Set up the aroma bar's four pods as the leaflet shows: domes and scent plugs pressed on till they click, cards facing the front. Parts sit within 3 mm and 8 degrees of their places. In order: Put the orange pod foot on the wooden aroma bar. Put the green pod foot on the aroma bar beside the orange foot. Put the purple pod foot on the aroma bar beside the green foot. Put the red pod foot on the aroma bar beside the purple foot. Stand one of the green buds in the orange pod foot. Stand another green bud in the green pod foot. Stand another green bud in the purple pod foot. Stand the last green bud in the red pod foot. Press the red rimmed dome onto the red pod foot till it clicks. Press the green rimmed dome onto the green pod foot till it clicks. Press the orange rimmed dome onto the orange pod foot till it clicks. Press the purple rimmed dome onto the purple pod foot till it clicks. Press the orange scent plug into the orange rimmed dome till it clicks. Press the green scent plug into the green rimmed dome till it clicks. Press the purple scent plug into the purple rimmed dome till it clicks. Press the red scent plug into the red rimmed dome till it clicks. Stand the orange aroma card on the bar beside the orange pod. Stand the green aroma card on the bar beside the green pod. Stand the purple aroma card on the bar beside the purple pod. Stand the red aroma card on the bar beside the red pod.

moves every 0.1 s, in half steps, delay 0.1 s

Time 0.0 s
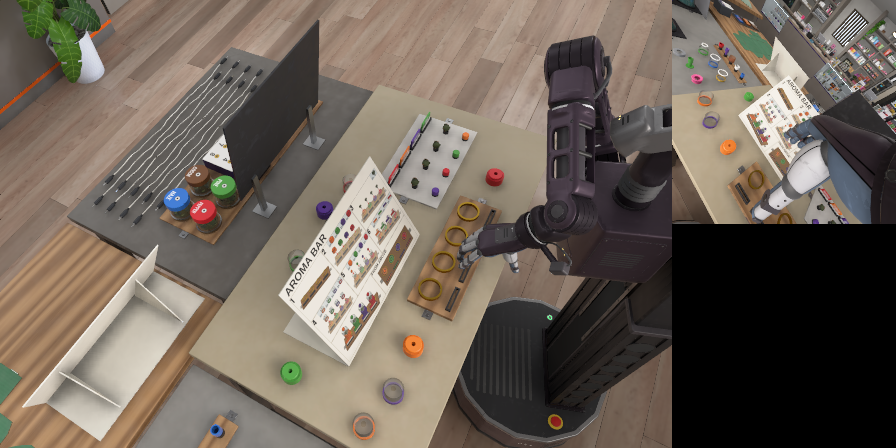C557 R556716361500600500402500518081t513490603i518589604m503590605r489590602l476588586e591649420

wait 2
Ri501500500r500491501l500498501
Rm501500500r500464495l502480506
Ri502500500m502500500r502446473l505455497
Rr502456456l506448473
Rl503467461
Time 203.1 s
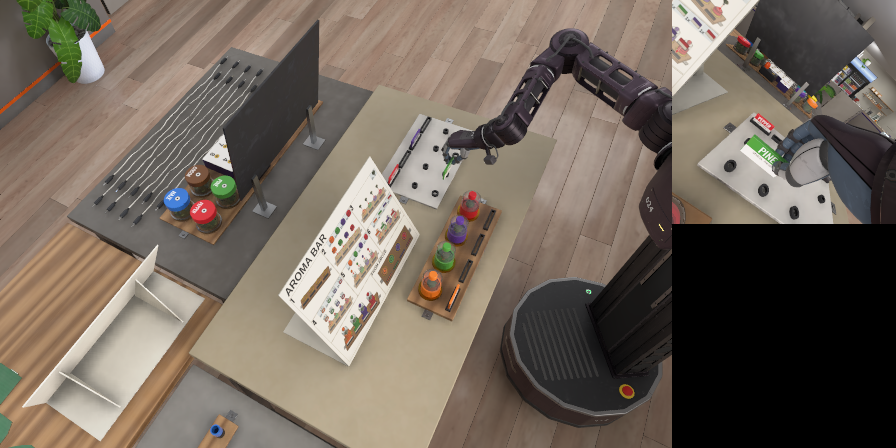C557 R559768468485599503414485549000t513534603i519547604m505547604r491535547l482535543e628713508

R511478388497500501500e423414419
R511476388e427412406
R513478389497500501500e438420398
R513478389e447430391
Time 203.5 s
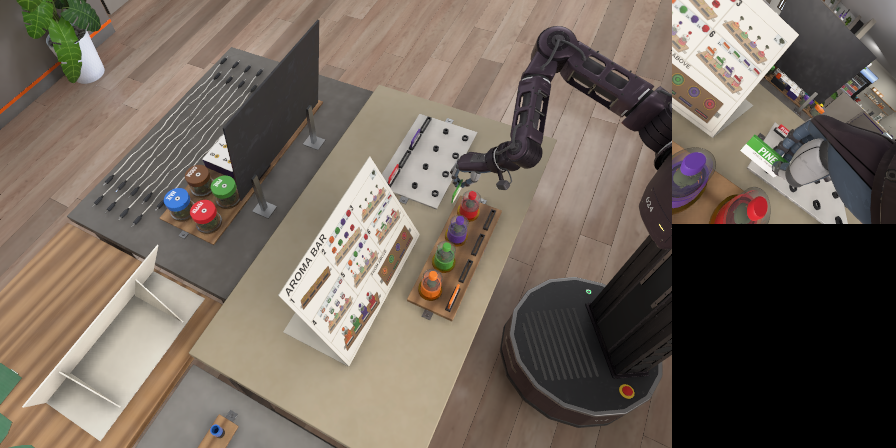C557 R562764445484599501414486549000t513534603i519547604m505547604r491535547l482535543e612698491

R513478389e457434385
R512478386498500499500e468434375
R513480384497500501500e482438370
R513500393e483468386
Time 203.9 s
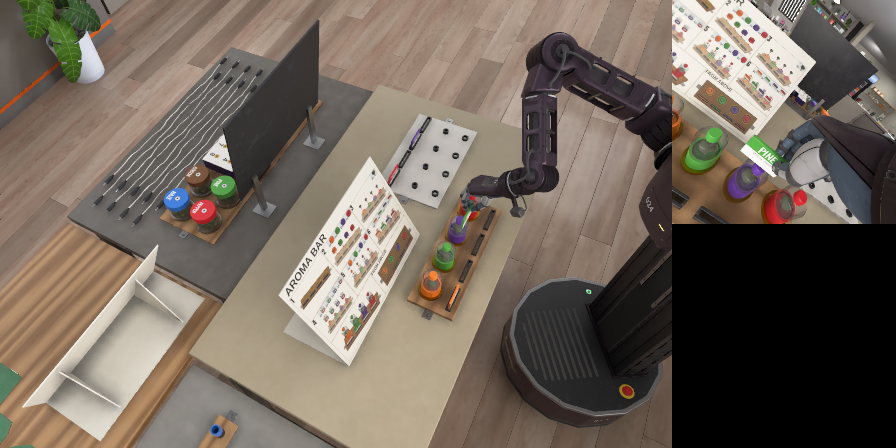C557 R565760422484599500414486549000t513534603i519547604m505547604r491535547l482535543e603684467

R511532406497498501500e475512402
R509562429e469544426
R504580460e469560448
R500580487e476560471
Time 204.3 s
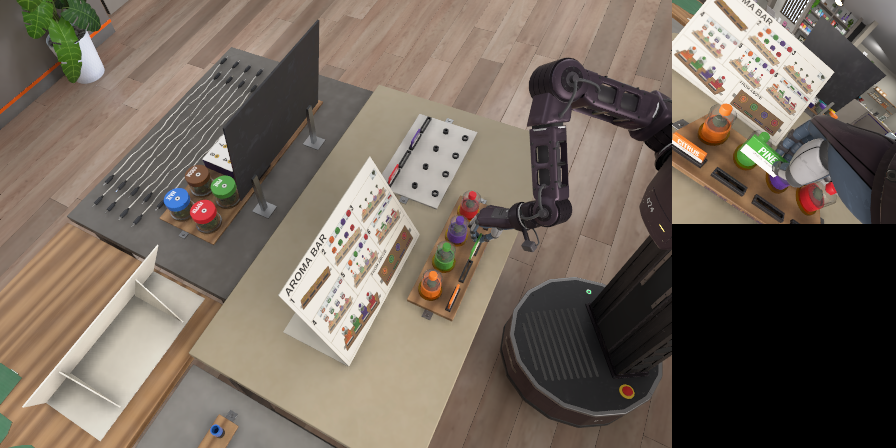C557 R567765403484599499414486549000t513534603i519547604m505547604r491535547l482535543e599684445

R493570501e482552487
R490556506e487542494
R493546506
R496532505t501512495i499492497r500501500
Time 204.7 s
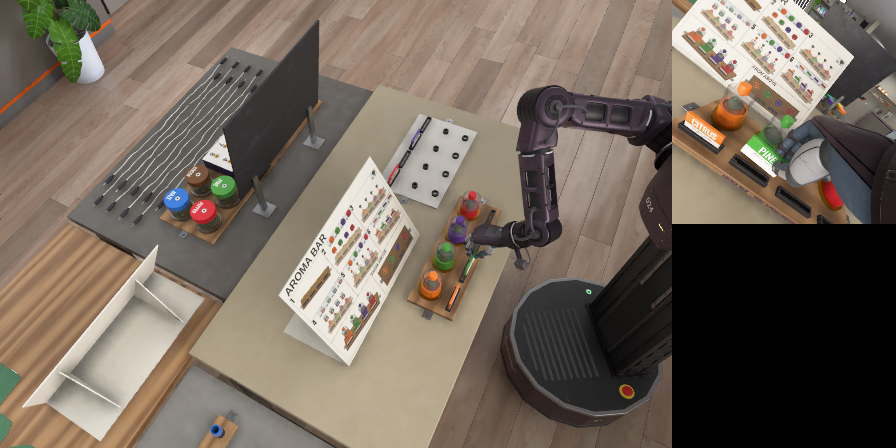C557 R566780402484599499414487549000t513534603i519547604m505547604r491535547l482535543e595695441

R497514501
hold
R503500499
R503500499
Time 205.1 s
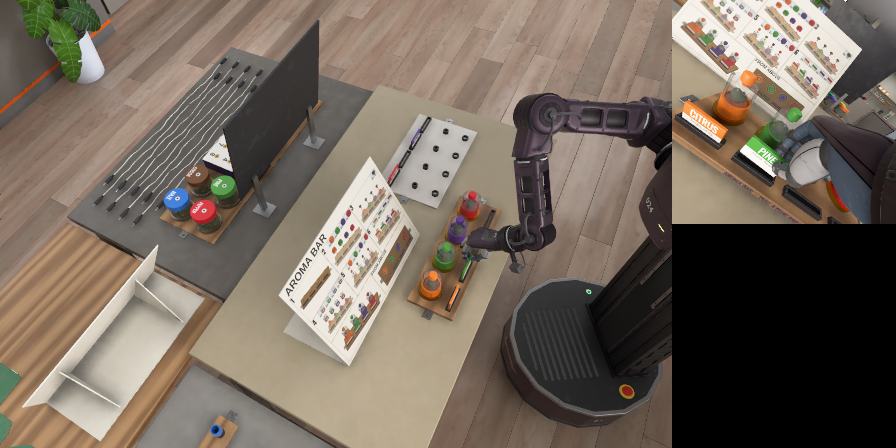C557 R565784403484599498414487549000t513534603i520547604m505547604r491536547l482535543e594698441

hold
hold
R503502499498502504500
R504506500495502506500
R504510500
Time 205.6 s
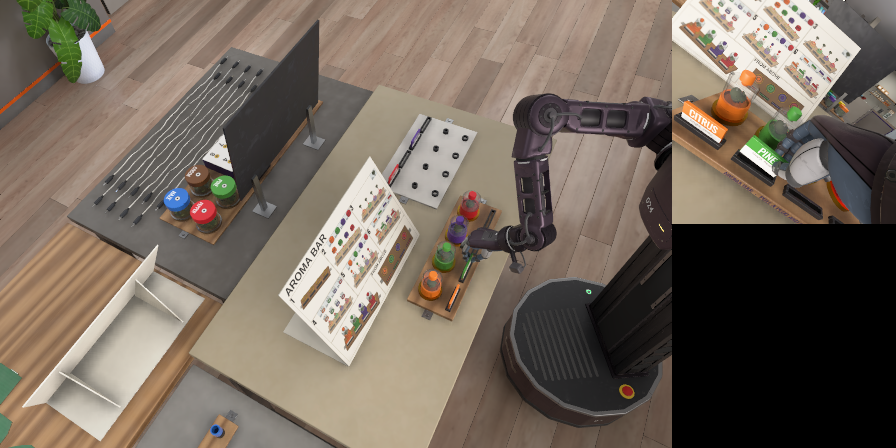C557 R565785403482598498414486549000t513534603i520547604m505547604r491536547l482535543e594699441

R502510501
R502508501
R502504501503500499500
R501502498509500495500
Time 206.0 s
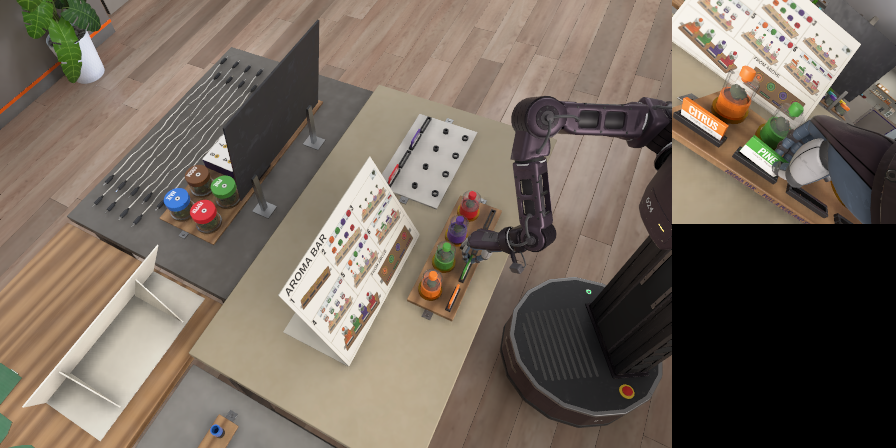C557 R565787403481598496414485550000t513534603i520547604m505547604r491536547l482535543e593701441

R501502494515500492500
R502506492
R501510494
hold
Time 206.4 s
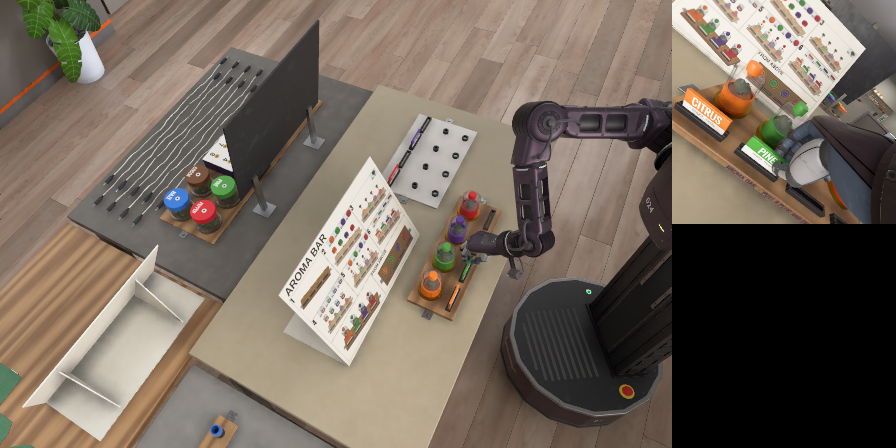C557 R565788403485599503414485549000t513534603i520547604m505547604r491536547l482535543e593701438

hold
hold
Rt501510497i499495498m500496499
Rt500503499i500498499m500498499
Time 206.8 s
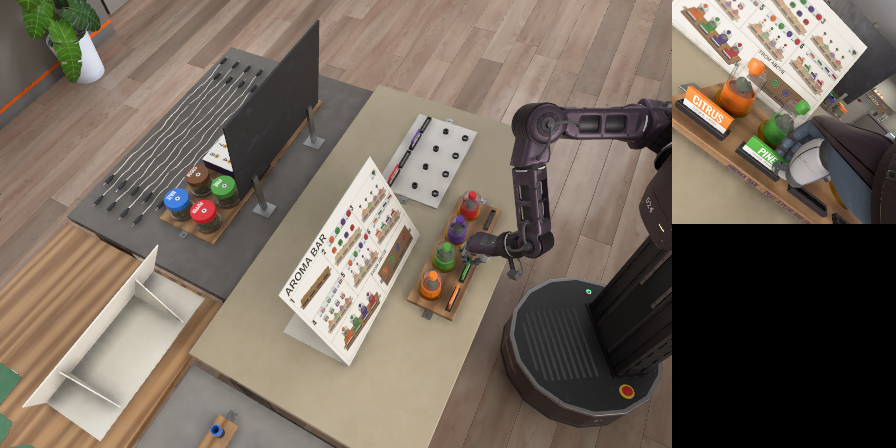C557 R565789403485599503414485549000t513534603i520547604m505547604r491536547l482535543e593702438

Rt500499500i500501500m500501500
Rt500497500i500503500m500503500
Rt500495500i500505500m500505500
Rt500492500i500507500m500507500r500500501l500499503
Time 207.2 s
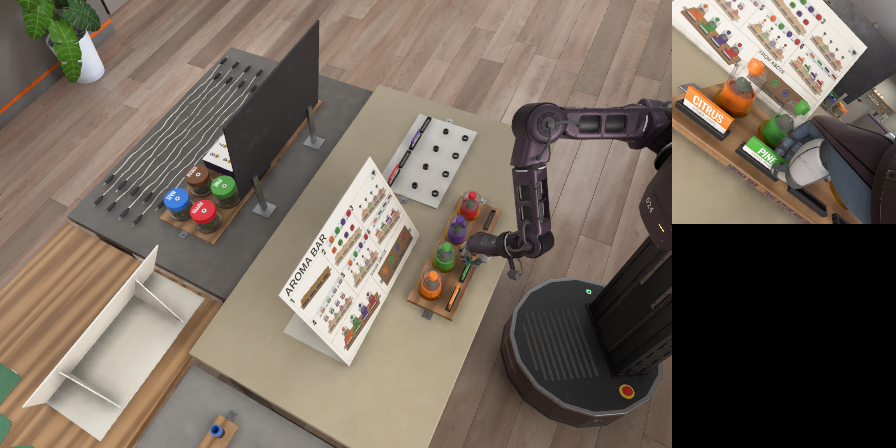C557 R565789403485599503414485549005t513532604i520549604m505549605r491536547l482535543e593702438

Rt500493501i500505501r500498505
Rr500499504l501498505
R503496499m500501501l500500503
R505474498t500499500r500499503l500500502e504476500
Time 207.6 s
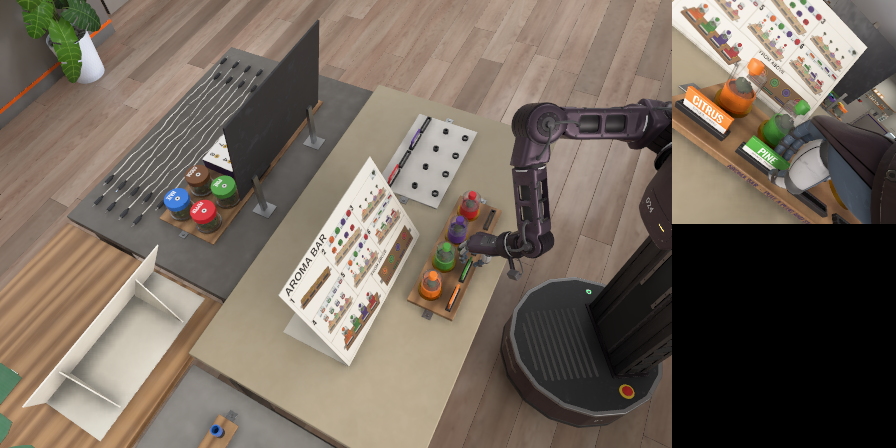C557 R565789403485599503414485549019t513524604i520555605m505555605r491535551l482533547e593702438

R506448496l500500501e509456504
R504422500r500499503l500500501e516440514
R497408512503500499500m500499500l500500501e521428534
R484412539e525434554
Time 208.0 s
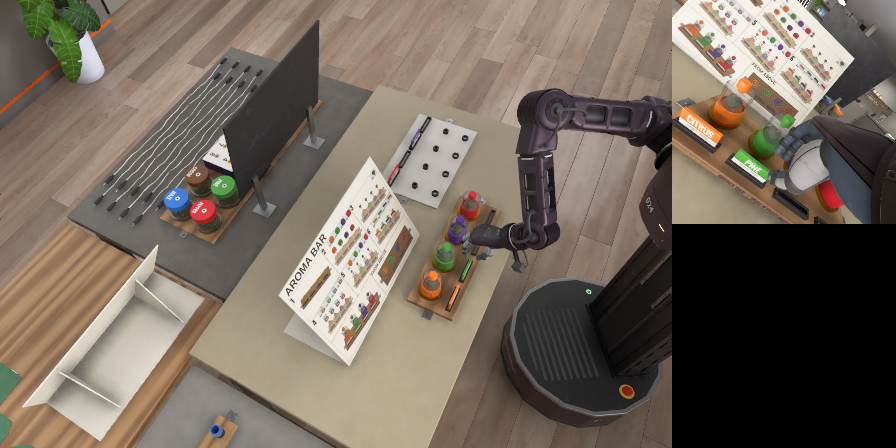C557 R565777403485599503414485549019t513523604i520555605m505556606r491533554l482534548e595694439

R469430565e525448574
R456462588501500498500r500500501l501500501e521474583
R451492599e518496584
R449508604e516508578
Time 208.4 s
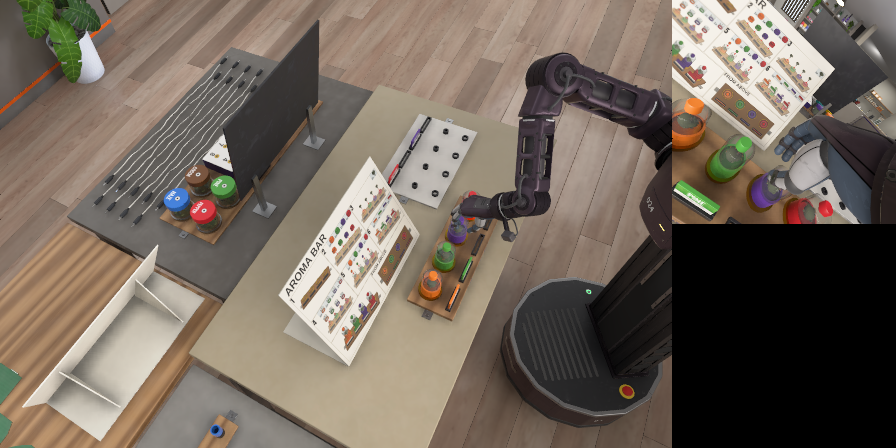C557 R558765417486599504414486548019t513523604i520555605m505555605r491533555l482534549e600684453

R448510601l500499500e516524583
R449508600502500501500e518544593
R450510600503500499500l500499500e521562596
R450508602e526566590
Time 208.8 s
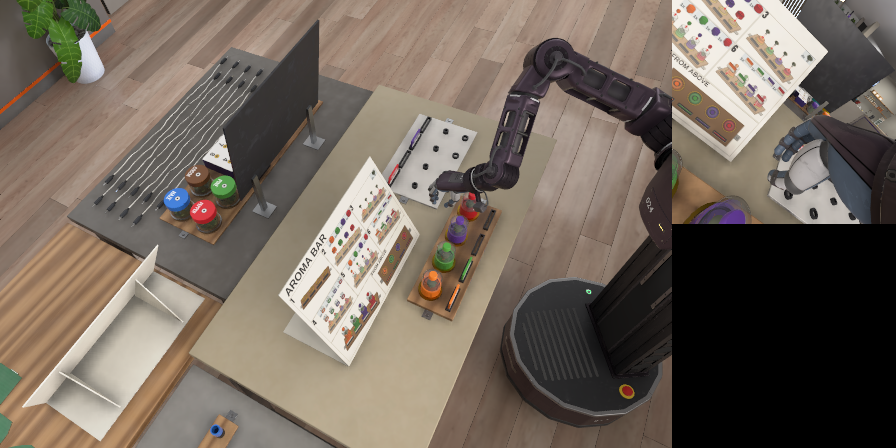C557 R546768439487599505413486548019t513523604i520555605m505555605r491533556l482533550e603689471

R450508602e528566577
R450510602502500501500e530566567
R451510603e525554550
R451510605502500501500
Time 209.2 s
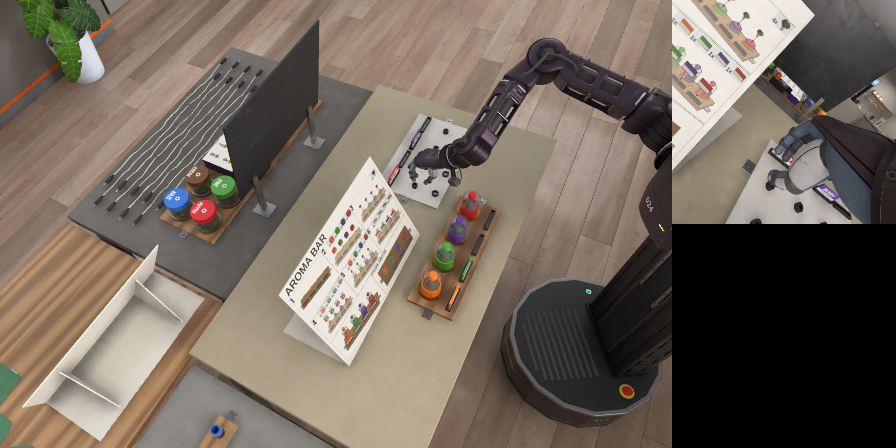C557 R535770460488599505413487548019t513523604i520555605m505555605r491533556l482533550e608702487

R451514599502500501500
R454532589
R461552574
R474558545
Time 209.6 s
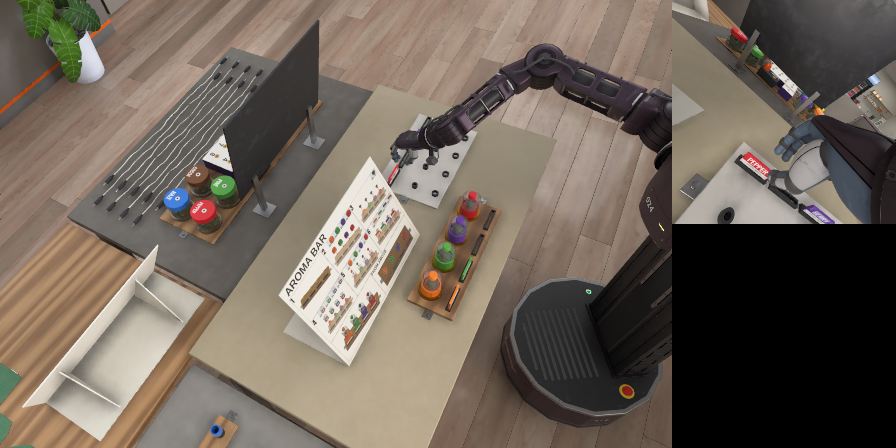C557 R525775480488599506413487548019t513523604i520555605m505555605r491533556l482533550e610709491

R490552517
R498532499
hold
hold
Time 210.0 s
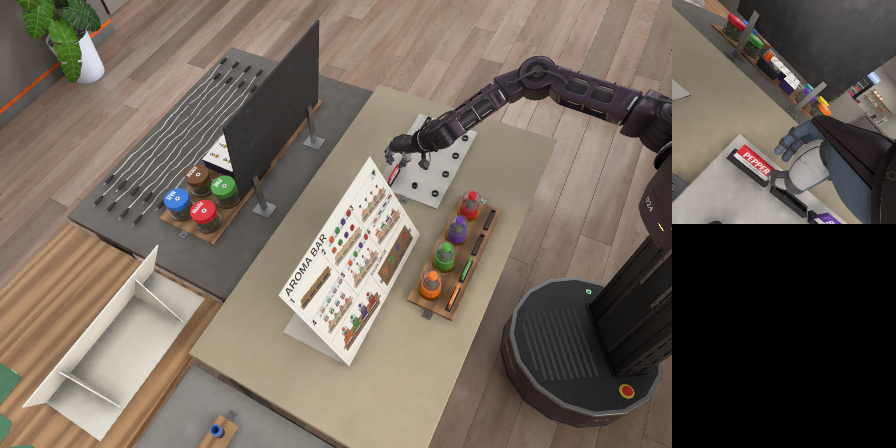C557 R522784485488599506413486548019t513523604i520555605m505555605r491533556l482533550e608716489

R502498496
hold
hold
R502510496t500502500i500499500m500498500
R502522496503502499500t501508498i500496499m500496498r500501498l500500499
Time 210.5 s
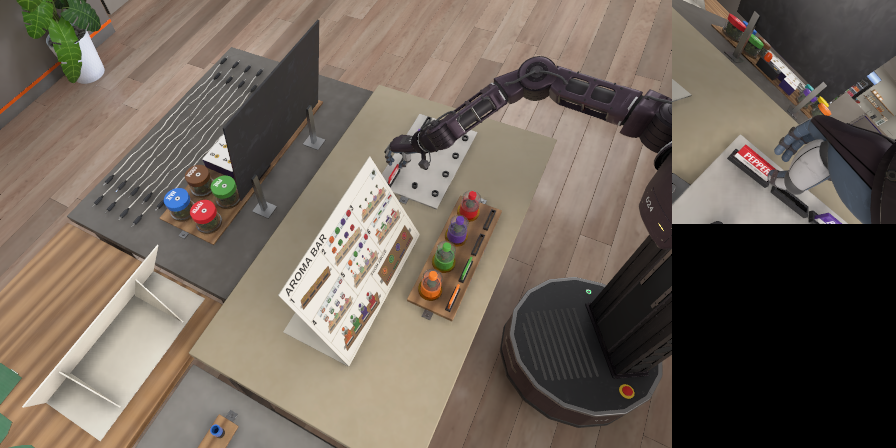C557 R522785485488599506413486548019t513523604i520555605m505555605r491533556l482533550e608716489

R501526498t500503499i500498499m500498499r500501500l501500500
R501524498t501508498i499496499m500496498r500500498l500500499
R503512499t500499500i500500501m500500501r500500501l500500501
Rt500506499i500497500m500497500r500500499l500500499
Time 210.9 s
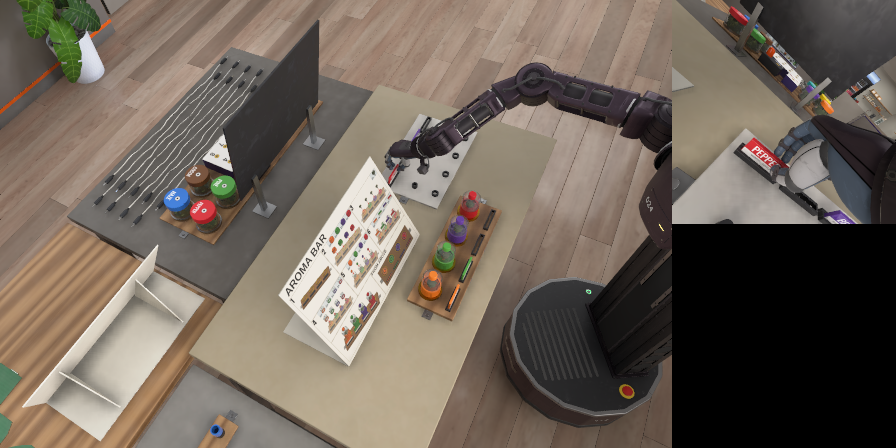C557 R522790485488599508414486548008t513530603i519551604m505551604r492534555l482533549e607719487

Rt501511496i499494498m500494498r500500497l501500498
Rt499500502i500496501m500496501r500500501l500500501
Rt499492502i501500501m500502501
Rt500499501i500501500m499500500r500500502l500500501
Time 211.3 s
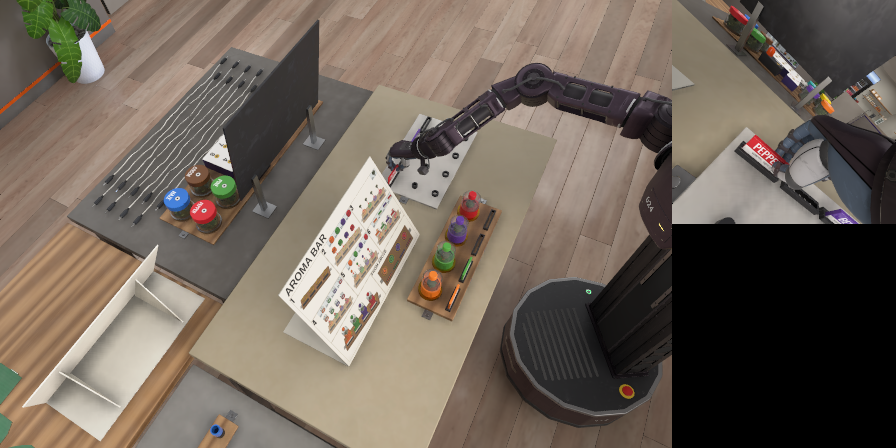C557 R522790485488599507414486548004t513532603i519548605m505548605r492534554l482532549e607720487

Rt501512496i499494497m499493497r500500498l501501498
Rt502519494i498491497m499490496
Rt499497501i501501501m501502501r500500501l500500501
Rt500502500i500501500m501500500r500500501
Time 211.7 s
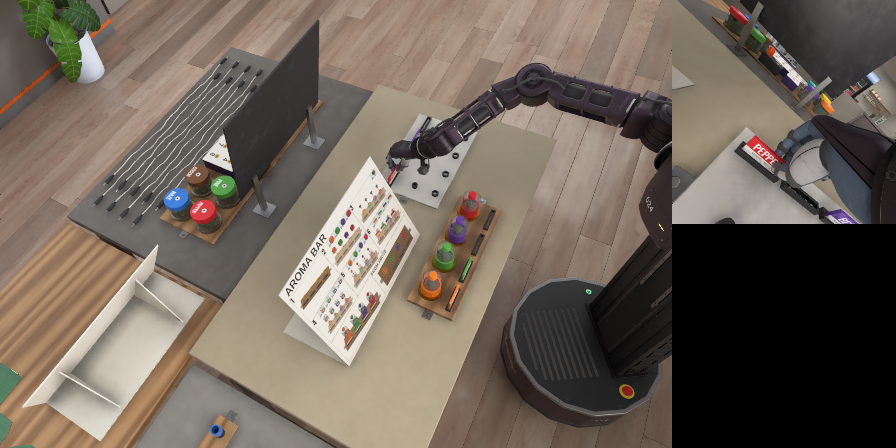C557 R522790485488599507414486548001t513533603i519547605m504546604r492534553l482533548e607720487

Rt501509497i500497499m500496498r500501499l500500499
Rt502515494i499493497m499493496r500500497
hold
Rt502514494i498492497m500492496r500500498l501501498
Rr500500498
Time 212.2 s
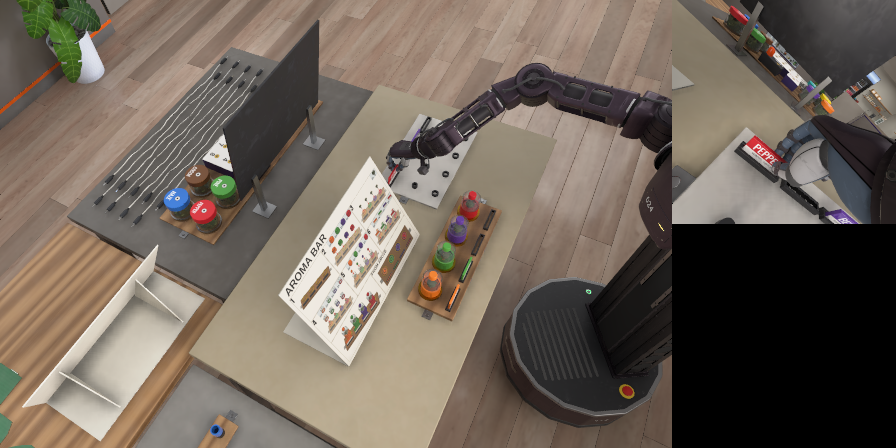C557 R522790485488599507414486548000t513534603i520547605m505547604r492534552l482533547e607720487

Rr500500498l500500498
Rr500500498l500500498
R501484498
R501456498r500500498l500501498
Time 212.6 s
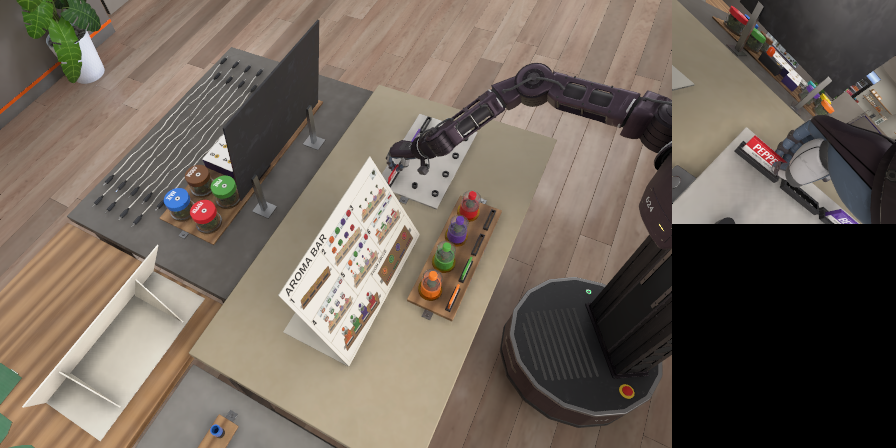C557 R522790485488599507414486548000t513534603i519547605m506547604r492534550l482534545e607720487

R503434499
R504428497
R504446497r500501499
R501472498
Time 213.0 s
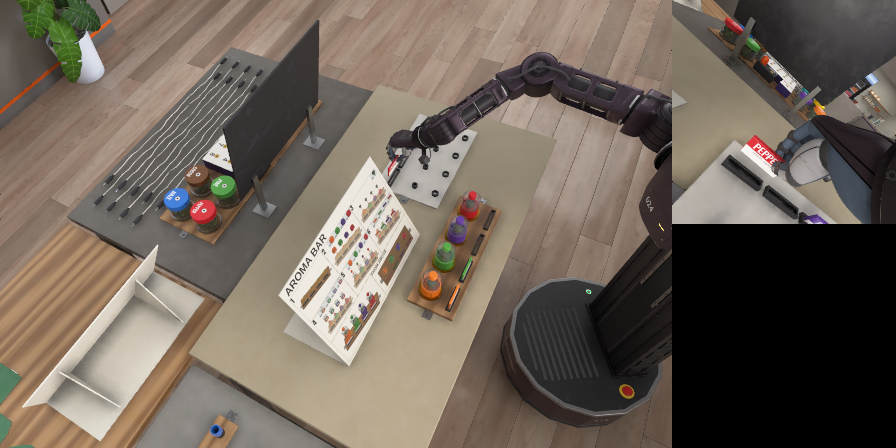C557 R522778485488599507414486549000t513534603i519547605m506547604r492534548l482535543e608714490

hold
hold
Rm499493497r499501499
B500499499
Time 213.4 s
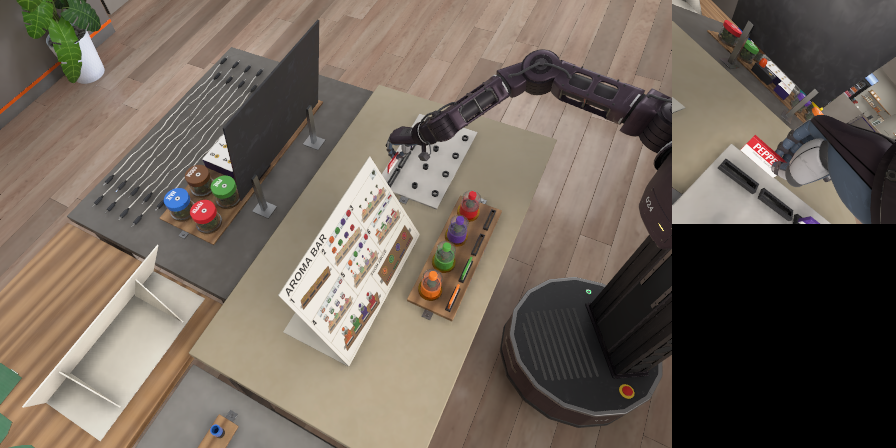C557 R522776485488599507414486549000t513534603i519547605m506547604r492535548l482535543e609713490

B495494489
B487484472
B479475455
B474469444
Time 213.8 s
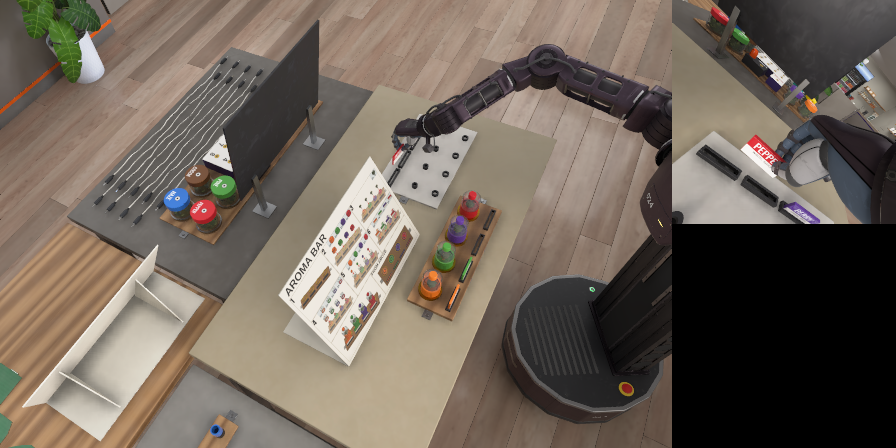C557 R529776497489599509416486553000t514534603i519547605m505546604r491535547l482535543e614713496

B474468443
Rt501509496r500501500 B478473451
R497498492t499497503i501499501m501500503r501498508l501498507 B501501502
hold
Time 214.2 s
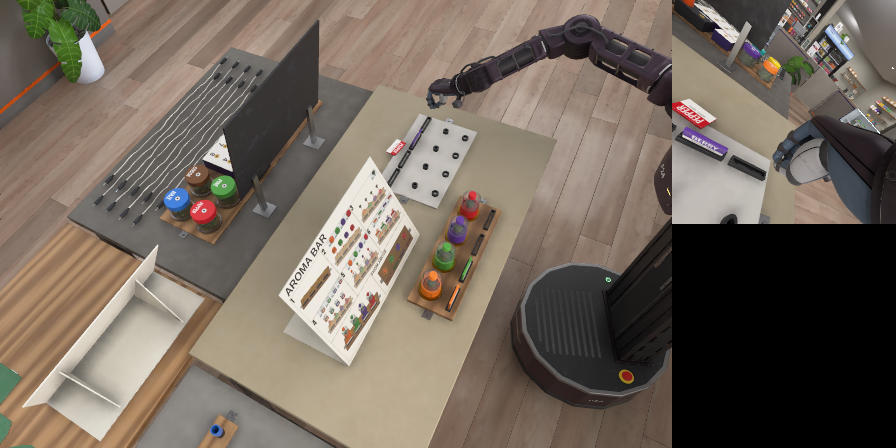C557 R556776534489599509425486565000t514539602i519545604m505543603r491536547l482535543e640713520

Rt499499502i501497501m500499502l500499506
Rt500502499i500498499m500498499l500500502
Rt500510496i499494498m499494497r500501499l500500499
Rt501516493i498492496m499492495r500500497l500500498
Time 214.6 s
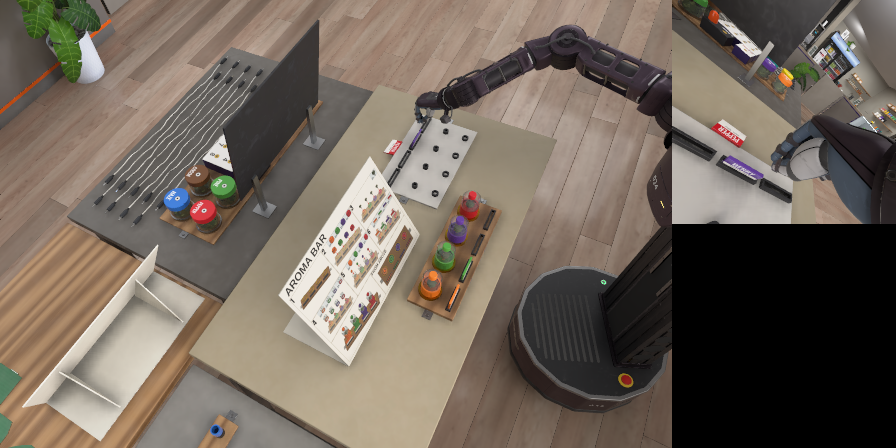C557 R545776521490599510422486561000t514536604i520544605m505542605r492533555l482533550e633713514

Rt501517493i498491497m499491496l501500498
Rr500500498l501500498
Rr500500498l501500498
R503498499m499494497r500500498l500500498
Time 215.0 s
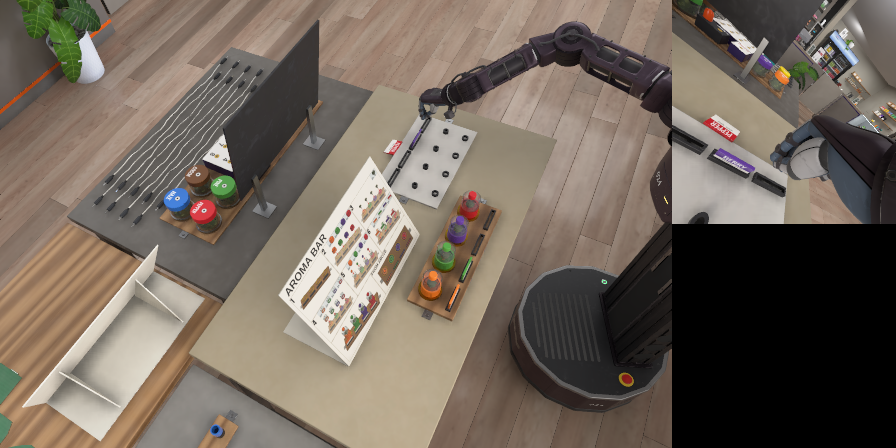C557 R547776522490599509422486561000t514540603i521543605m505539604r492534552l483533547e634713515

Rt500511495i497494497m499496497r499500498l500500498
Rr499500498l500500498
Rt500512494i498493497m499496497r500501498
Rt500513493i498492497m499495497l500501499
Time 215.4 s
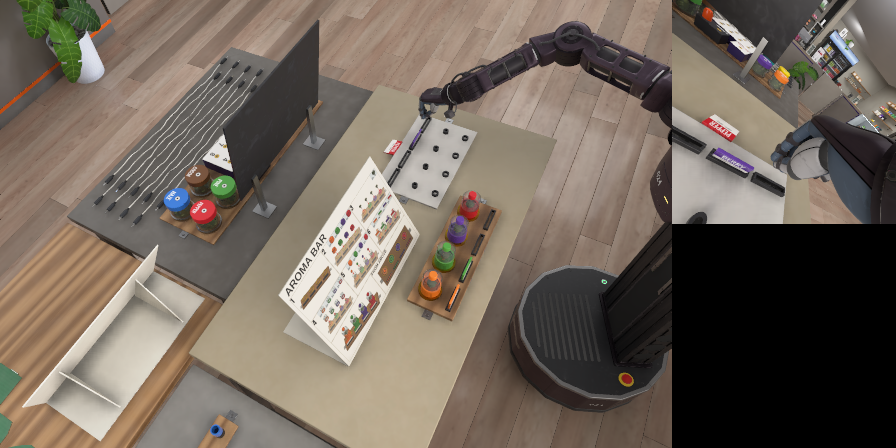C557 R547776523489599509422486561000t513540603i520544605m505539604r492534549l482533545e634713515

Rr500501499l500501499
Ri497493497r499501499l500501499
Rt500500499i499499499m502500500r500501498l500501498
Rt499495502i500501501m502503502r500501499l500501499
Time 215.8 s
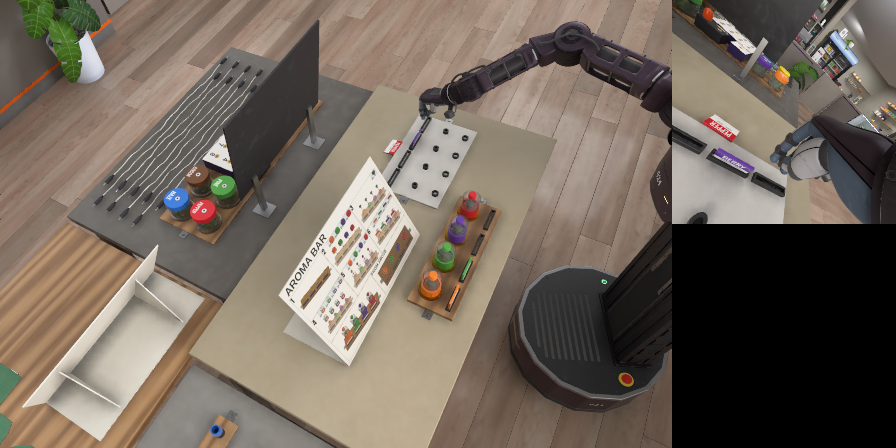C557 R547776523489599509422486561000t512544601i521542605m503538603r492535548l482534544e634713515

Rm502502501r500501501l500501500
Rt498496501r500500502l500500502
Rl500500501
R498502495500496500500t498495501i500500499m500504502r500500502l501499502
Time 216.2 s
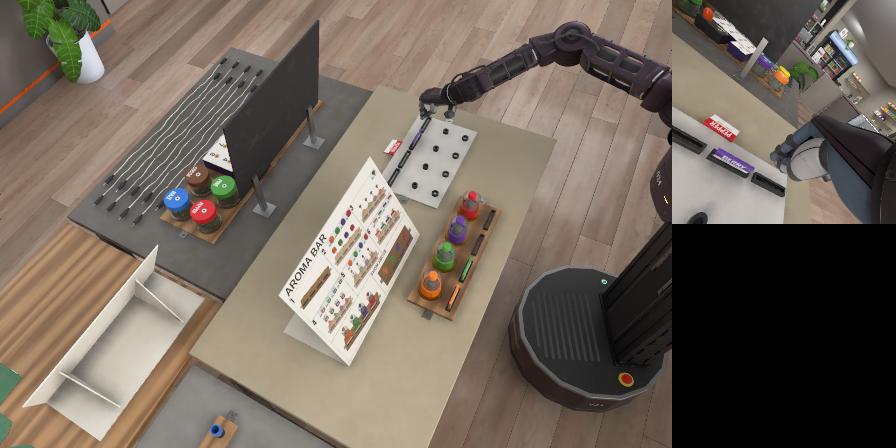C557 R547776523489599509422486561000t514542602i522544606m505539604r492535549l482535544e634713515

R491510491500492500500t497489502i501505500m500510502r500499504l501498502
R484522488500484500500t497482502i501512501m500515502l501498503
R476532484500478500500t497481502i501513501m500516502r500500503l501498503
R478532485499480502500t499488501i500507500r500500502l500500501
